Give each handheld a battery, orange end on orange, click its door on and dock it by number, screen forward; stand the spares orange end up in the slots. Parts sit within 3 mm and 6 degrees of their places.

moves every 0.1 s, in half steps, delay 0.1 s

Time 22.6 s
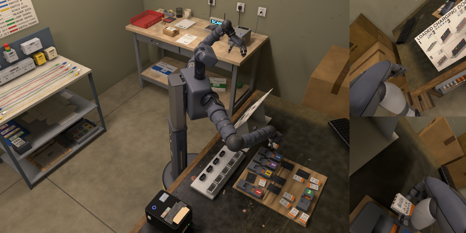C541 R650860585514598490559500581019t515523624i516570625m506544564r490543557l478541552e571789522 L603777740500600500418500557096t515512623i521394624m504394625r487393622l472396602e546788789

R495500491494500499500
R487502485488500499500
R480504474482500500500
R473506467476500500500
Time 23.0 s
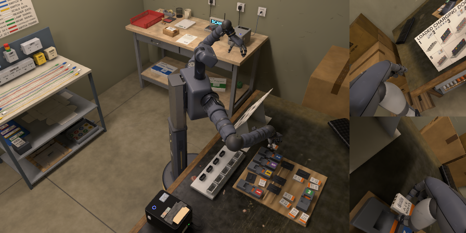C541 R648860582515598484559504581019t515523624i516570625m506544564r490543557l478541552e570788522 L603777740500600500418500557096t515512623i521394624m504394625r487393622l472396602e546788789

R475508468476500500500
R478510474480500498500
R487510485488500499500
R495510493
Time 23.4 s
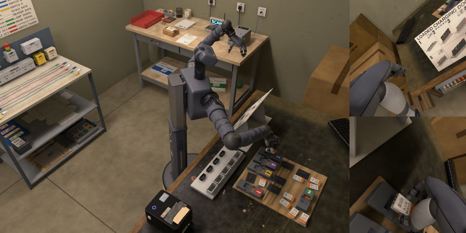C541 R643862575516594469559516579019t515523624i516570625m506544564r490543557l478541552e567785522 L603777740500600500418500557096t515512623i521394624m504394625r487393622l472396602e546788789

R500514498
R500516500
R498510502502502504500
R498504504505502509500
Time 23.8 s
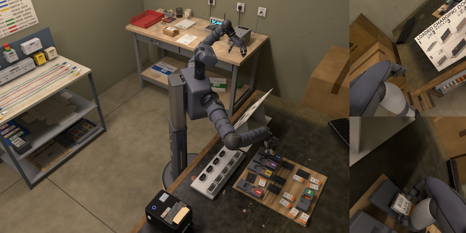C541 R643865575515594469559517579019t515523624i516570625m506544564r490543557l478541552e567785522 L603777740500600500418500557096t515512623i521394624m504394625r487393622l472396602e546788789

R500504502511502513500
R504506498513504517500
R504504498511504511500
R502502502508500501500
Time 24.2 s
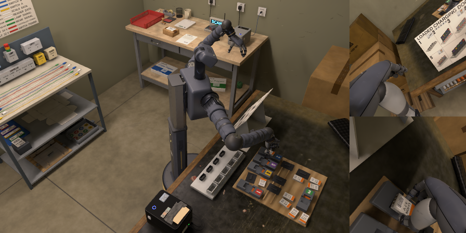C541 R643866575505597475559517579019t515523624i516570625m506544564r490543557l478541552e569786522 L603777740500600500418500557096t515512623i521394624m504394625r487393622l472396602e546788789

R498504500513500493500
R496506498517500487500e476488496
R496510496517500485500
R498510496513500489500
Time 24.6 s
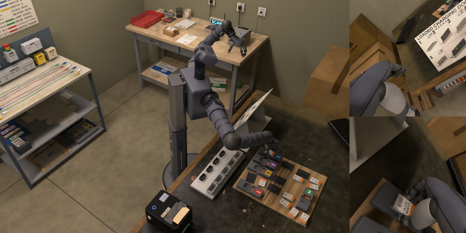C541 R643867576511598485560506580019t515523624i516570625m506544564r490543557l478541552e566785522 L603777740500600500418500557096t515512623i521394624m504394625r487393622l472396602e546788789

R498510496507500495500
R500506500
R500502500
hold
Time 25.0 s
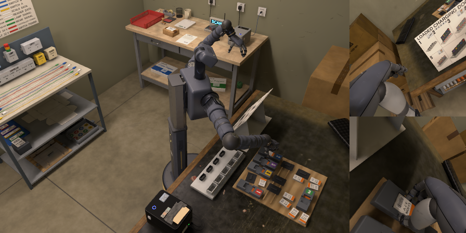C541 R643869575514598489560500580019t515523624i516569625m506544564r490543557l478541552e565784521 L603777740500600500418500557096t515512623i521394624m504394625r487393622l472396602e546788789

hold
hold
R500500500502500502500t501504499i500496499
Rt500499500i500499500
Rt500499500i500501500
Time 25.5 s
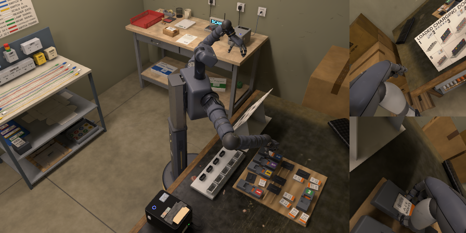C541 R643869575514599490560500580019t515523624i515570625m506544564r490543557l478541552e565784521 L603777740500600500418500557096t515512623i521394624m504394625r487393622l472396602e546788789

Rt500498500i500503500
Rt500497500i500504500
Rt500497500i500504500
R500492500
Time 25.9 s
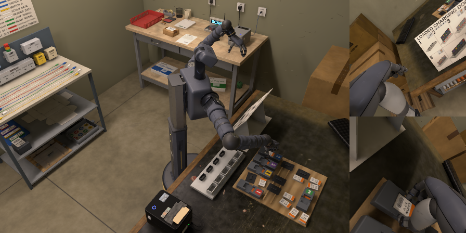C541 R643869575514599490560500580024t515520624i515573625m506544564r490543557l478541552e565784521 L603777740500600500418500557096t515512623i521394624m504394625r487393622l472396602e546788789

R500482498498502498500t500497500i500503500m500500501r500500501l500500501
R501470484498508498500m500499505r500500502l500500503
R505462464500514500500m500499507r500497504l501498505
R512462433500526500500i500501500m500499507r500499503l500499503
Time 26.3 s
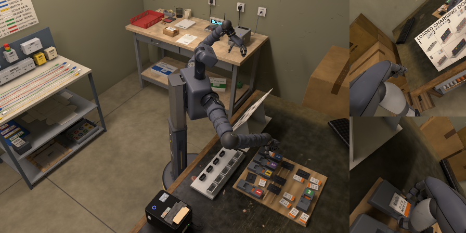C541 R643865573514598489563500578028t515517624i515577625m506544567r490542559l478541554e563782521 L603777740500600500418500557096t515512623i521394624m504394625r487393622l472396602e546788789

R518464407500538500500m500500505
R522474386500546500500r500500502l500500502
R523482374500550500500
R524490368500554500500m500500501r500500502
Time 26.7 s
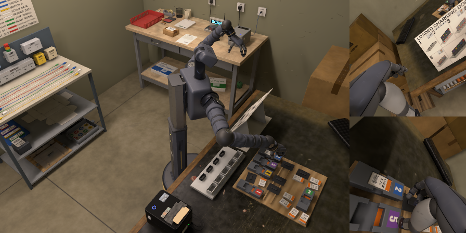C541 R647858552510598486582500557029t515516624i515577625m506543573r490541562l478540557e556777521 L603777740500600500418500557096t515512623i521394624m504394625r487393622l472396602e546788789

R526492366500554500500r500500502l501500501
R526496366498554500500r500500502
R526498366498554500500r500500502e512510499
R526500366498554500500l500499501
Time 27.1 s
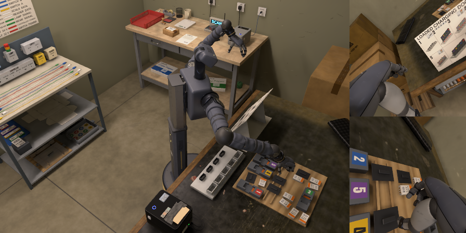C541 R652857524503599483598500520029t515516624i515577625m506543574r490541565l479540559e555775522 L603777740500600500418500557096t515512623i521394624m504394625r487393622l472396602e546788789

R526500366500554500500r500499501
R526502366498554500500
R526506368498554500500
R526510368498554500500
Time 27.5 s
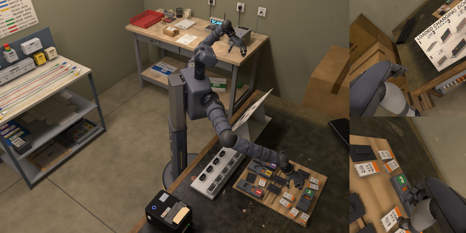C541 R658857495497599484598500480029t515516624i515577625m506543574r490540566l478539559e561779521 L603777740500600500418500557096t515512623i521394624m504394625r487393622l472396602e546788789

R528512368498552500500
R525516382498546500500
R521518399498540500500
R514516431496530500500
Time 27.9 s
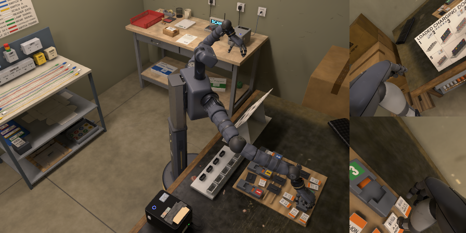C541 R662859468491599486585500447029t515516624i515577625m506543574r490540566l478539559e575793523 L603777740500600500418500557096t515512623i521394624m504394625r487393622l472396602e546788789

R508512461496518502500
R504504482
R503500494498502500500
hold
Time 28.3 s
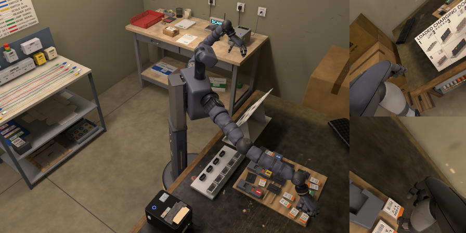C541 R664861461489598486578500437029t515516624i515577625m506543574r490540566l478539559e586802528 L603777740500600500418500557096t515512623i521394624m504394625r487393622l472396602e546788789

hold
hold
hold
R498510502
R498520502
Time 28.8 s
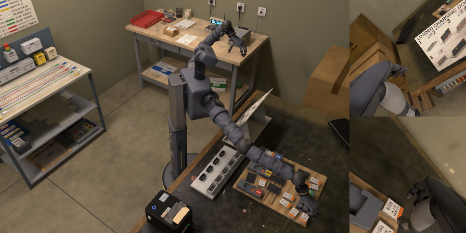C541 R664861460489598486578500437029t515516624i515577625m506543574r490540566l478539559e586802528 L603777740500600500418500557096t515512623i521394624m504394625r487393622l472396602e546788789

R498532502
R498540502
R498538500
R498530500t501504500i500496500
